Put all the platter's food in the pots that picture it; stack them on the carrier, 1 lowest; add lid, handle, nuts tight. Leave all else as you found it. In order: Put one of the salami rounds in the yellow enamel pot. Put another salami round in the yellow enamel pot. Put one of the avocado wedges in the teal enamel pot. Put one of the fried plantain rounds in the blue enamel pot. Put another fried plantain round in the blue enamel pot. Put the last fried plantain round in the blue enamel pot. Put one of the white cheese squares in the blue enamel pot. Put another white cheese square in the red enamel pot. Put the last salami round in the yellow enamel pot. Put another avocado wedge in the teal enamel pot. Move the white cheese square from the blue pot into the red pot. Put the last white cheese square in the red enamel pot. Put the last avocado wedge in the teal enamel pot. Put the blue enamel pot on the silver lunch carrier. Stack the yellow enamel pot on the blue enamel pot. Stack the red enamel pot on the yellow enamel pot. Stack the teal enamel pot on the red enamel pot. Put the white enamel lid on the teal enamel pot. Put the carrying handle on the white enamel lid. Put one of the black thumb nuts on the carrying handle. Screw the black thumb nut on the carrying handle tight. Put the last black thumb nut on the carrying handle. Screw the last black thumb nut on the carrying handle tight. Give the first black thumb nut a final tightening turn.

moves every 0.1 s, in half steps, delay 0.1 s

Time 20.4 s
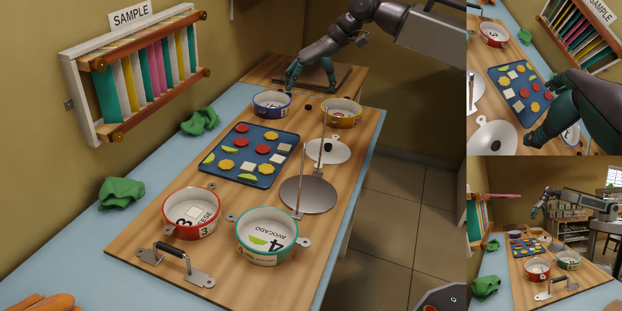C536 R550604474500600500400500506093t515490622i521603619m504605623r487605619l472601598e597560461

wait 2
Ri501500500r500493502l500498501
Ri502500500m501500500r500464501l501481507
Rm502500500r501442485l504457503
Rm502500500r503440464l509440482
Ri501500500r504463462l509453467
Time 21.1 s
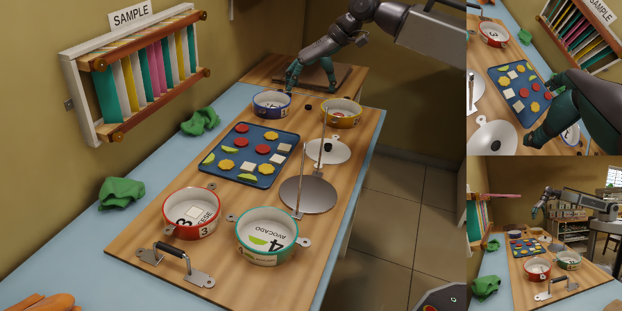C536 R550604474500600500400500506093t515490622i523603619m505605623r487556614l474569605e597560461

Rr503485473
Rr501498490l502495488
Rr500499495l502499498
Rl501499498
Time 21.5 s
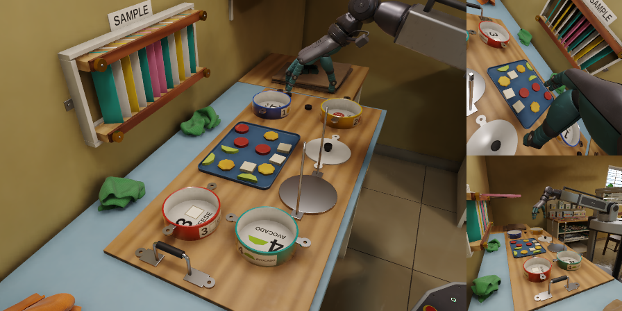C536 R550604474500600500400500506093t515490622i524603619m506605623r491532581l481533574e597560461

R498502501r500499497e500500500
Re502498499
R499502498l501500498e502498499
Re500498497
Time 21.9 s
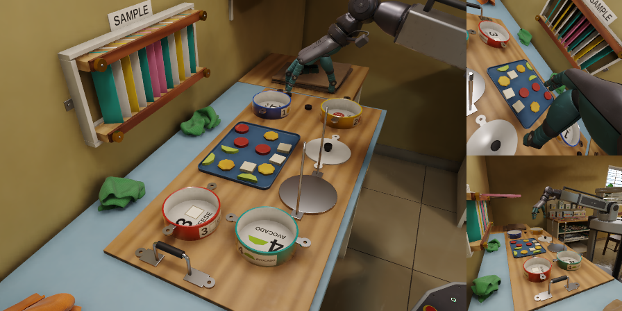C536 R550605474500600500400500506093t515490622i524603619m506605623r491531578l481532572e597560461

Re502496499
Re500496500
Re500492500
Re500494500
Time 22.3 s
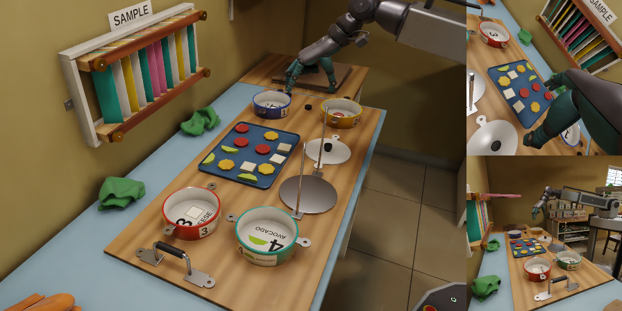C536 R550605474500600500400500506093t515490622i524603619m506605623r491531578l481532571e598558461

Re500494500
Re503494500
Re500494500
Re502494499
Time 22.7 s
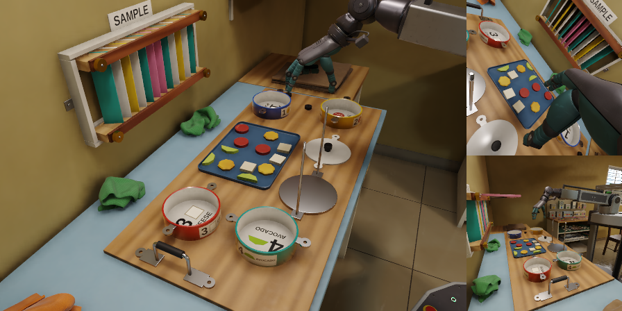C536 R550605474500600500400500506093t515490622i524603619m506605623r491531578l481532571e598557461

Re502494499
R498498501
Re502494499
hold
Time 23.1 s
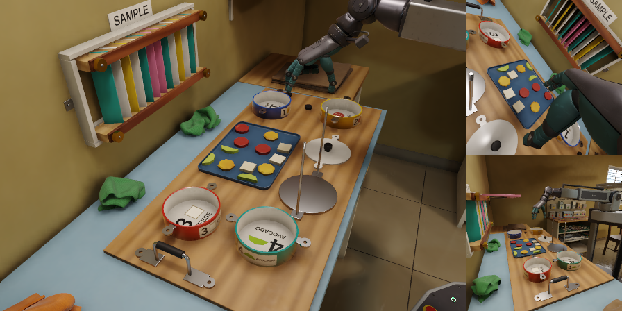C536 R550605474500600500400500506093t515490622i524603619m506605623r491531578l481532571e598556461

hold
hold
hold
hold
B502501500
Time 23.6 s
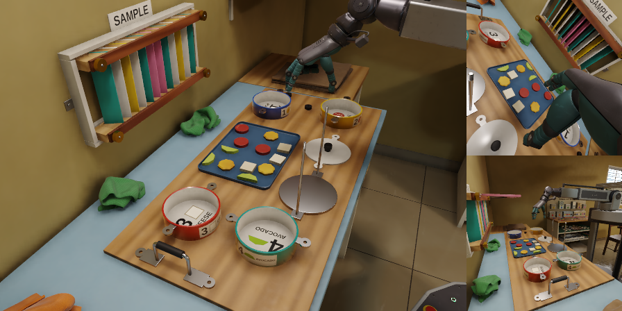C536 R550604474500600500400500506093t515490622i524603619m506605623r491531578l481532571e598556461

B510503500
B523507500
B536511499
B546514499
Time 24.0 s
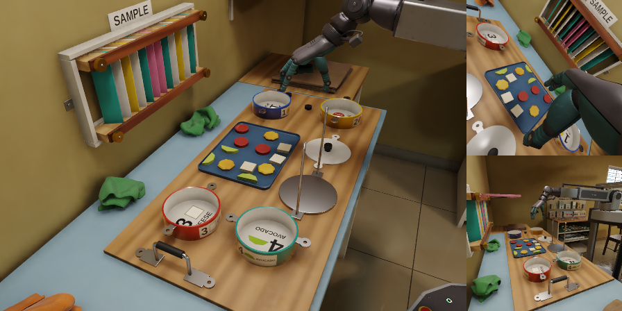C536 R544604473499600500400499507093t515490622i524603619m506605623r491531578l481532571e593556460

B553516499
B554517499
B551516499
B544514500
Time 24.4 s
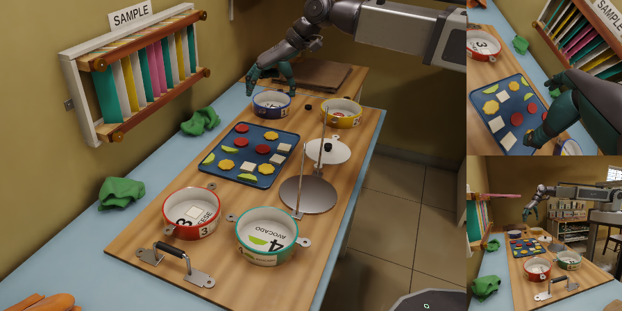C536 R518605467500600500400500507093t515490622i524603619m506605623r491531578l481532571e566556454

B534511500
R503498500 B521506500
hold
hold
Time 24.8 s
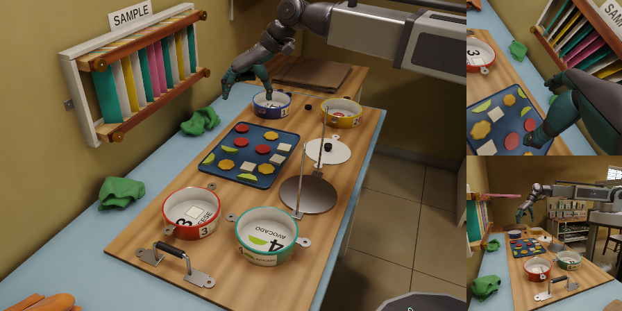C536 R507605464500600500400500507093t515490622i524603619m506605623r491531578l481532571e556556451

hold
hold
hold
R505532506500490500500t500503500i500498501m500497500
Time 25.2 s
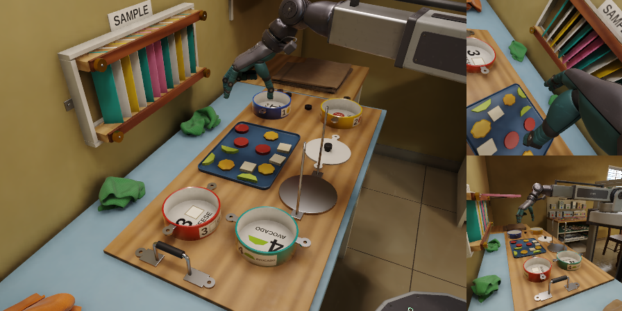C536 R508604465500600500400500507093t515490622i524603619m506605623r491531578l481532571e556556451

R518564514500478500500t500506500i500495502m500494500
R524588519499472498500t500509500i500492502m500491500
R528598520499468498500t500510500i500491503m500490500
R530604522499464498500t500511500i500491502m500489500
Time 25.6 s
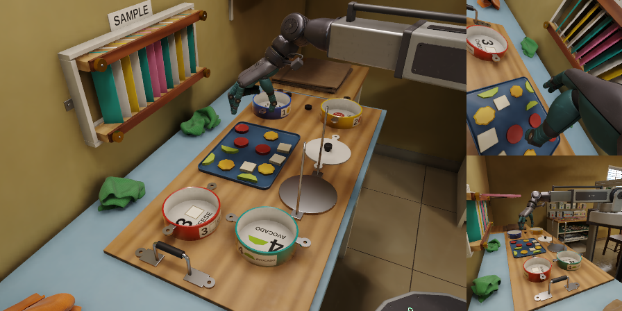C536 R513622468500600500401500487081t515499622i524595622m506596623r491531578l481532571e559570459

R530602522500466500500t500511500i500492502m500489500
R524588519500470500500t500508500i500492501m500495500
R518568514499478498500t500501500m500495500
R510538505499488498500t500499500
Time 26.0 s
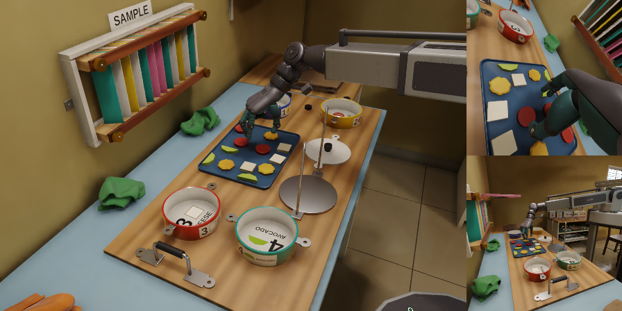C536 R518639472500600499406500467062t515509622i524586623m506587623r491531578l481532571e561584467

Rt499500500m500498500
R500500500t500502500i500502500
R498498501502500499500t500506500i500498500m500496500r500500499l501500499
Rt500501500i500501500m501500500r500500499l501500500
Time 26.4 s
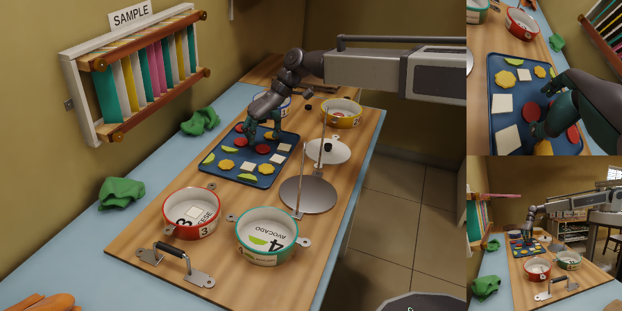C536 R519642472501600499407500464058t515511622i524585623m506583623r491531578l481532570e561588469

Rt500502500m500499500
R499504498t500499500i500500499m500502500r500500501
R500520500i500499500r500500501
R500536500i500499500r500499500
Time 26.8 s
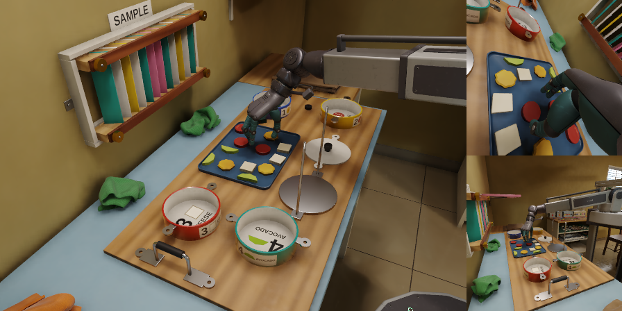C536 R519644472501600500407501464057t515512622i524584623m506584623r491531578l482532570e561589469

R501536502r500500499
R500530500
R500524500
R499518498
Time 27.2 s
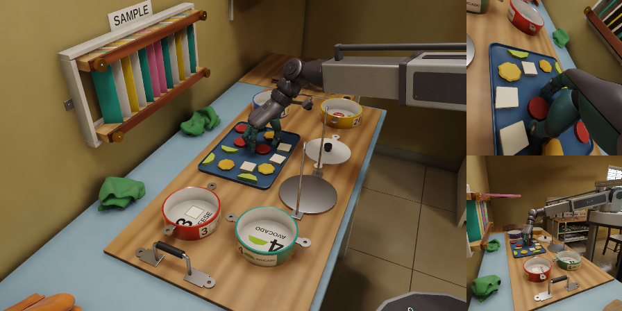C536 R519651472501600499407501464058t515511622i524584623m506584623r491532578l482532570e561595469

R500510500
hold
Rt500502500m500498500
Rt500505500i500497500m500495500
hold
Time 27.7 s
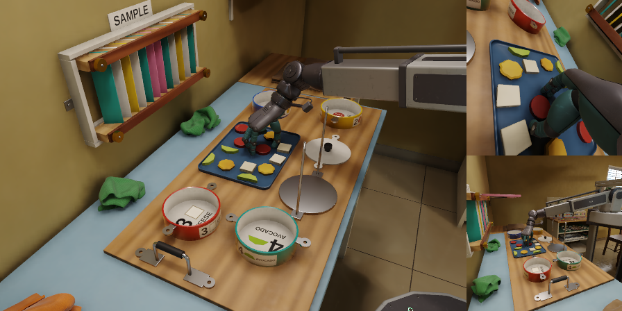C536 R520652473501600500407500464056t515512622i524584623m506583623r491532578l482532570e561596469

R497504500i500497500m500495500
Ri500497500m500495500
Rm500495500
Rt500502500i500498500m500495500
Rt500503500i500497500m500495500
Rm500495500
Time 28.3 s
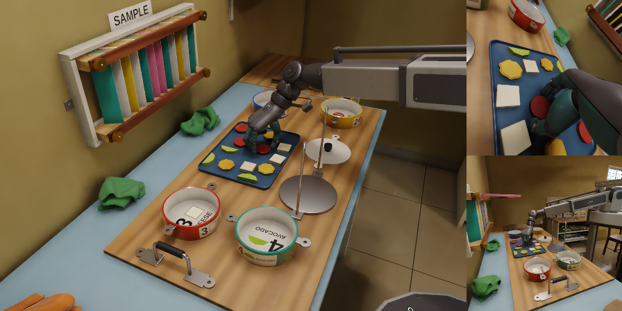C536 R519652473501600500407500464047t515515622i524579623m506576623r491532578l482532570e561596469

Rt500504500i500496500m500495500
Ri500494500m500495500
Rt500504500i500493500m500495500
Rt500499500i500493500m500499500
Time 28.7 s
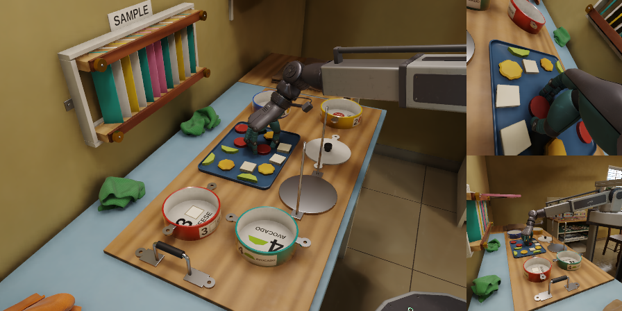C536 R519652473500600500407500464041t515517622i524573623m506573623r491532578l482532570e561596469

R500504500t500502499i500497499m500499499
Rt500507498i500497499m500497499r500499498l501500499
Rt501511498i499496499m500495499r500499496l501499496
Rt501510499l502499496
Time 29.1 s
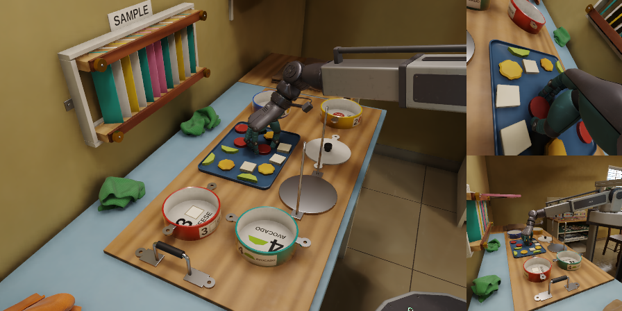C536 R519652473501600500407500464039t515517622i524571623m506572623r491531578l482532570e561596469

Rt501508499r500499496l502499496
Ri499495499r500499496l502500496
hold
Rr500499496l501500497
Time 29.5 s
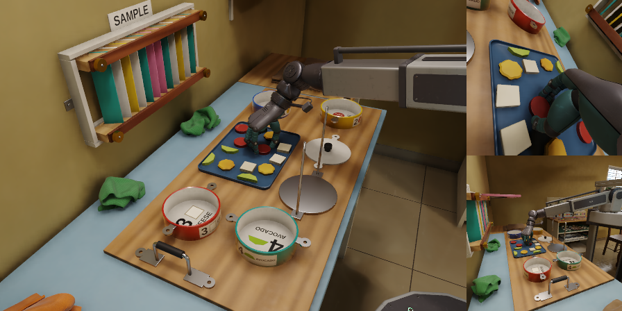C536 R519652473500600500407500464037t515519622i523571623m506571623r492530573l484531564e561596469

R500498500i500496500r500499496l500500497
R503476500
R514450501t500507499r500499496l500500498
R545442503500504500500
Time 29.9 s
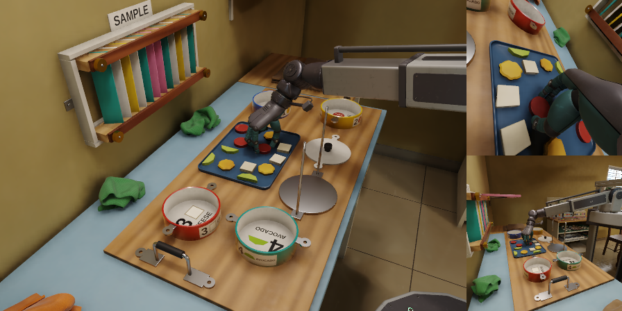C536 R520648473501600500407500464036t515519622i524570623m506570623r492529569l483531560e562591469

R576446505500508500500
R593452512500510500500r500500498
R598460518500510500500
R599470530499510498500t501508499i500495499m500495499r500501498
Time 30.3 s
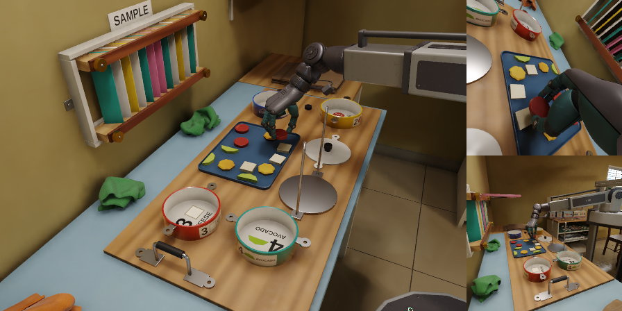C536 R537637475500600500405500469035t515520622i524570623m506570623r492528567l483531559e581582468

R596480543500510497500
R593490554500510497500
R591498561499508498500
R586502568500508500500
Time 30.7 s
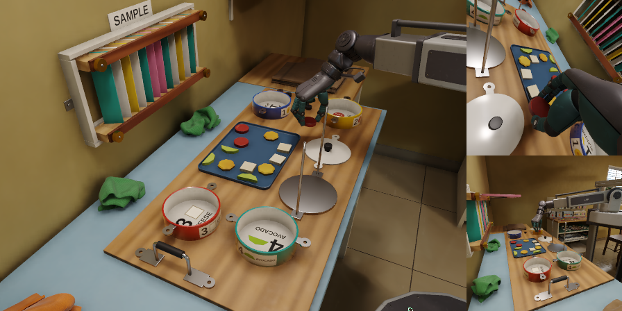C536 R558633484500600499403500477034t515520622i524569623m507569623r492529566l483531559e599580475

R582504572502510499500
R576506577500510497500
R570510582500510497500
R562512589502510499500
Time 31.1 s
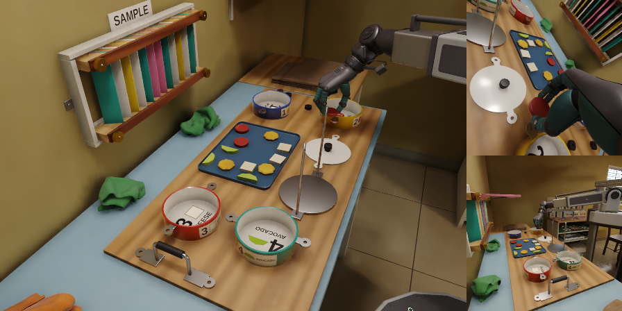C536 R576634500500600499401500484033t515520622i524568623m507569623r492529566l483531559e613581488

R555512590502510499500
R543512579500508497500
R529510563500506497500
R513506533502504499500
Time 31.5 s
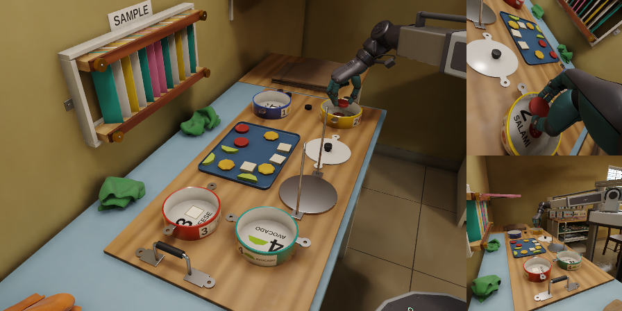C536 R587637518500600499400500490033t515520622i524568623m507569623r492529566l483531559e621583503

R502502509
hold
hold
hold
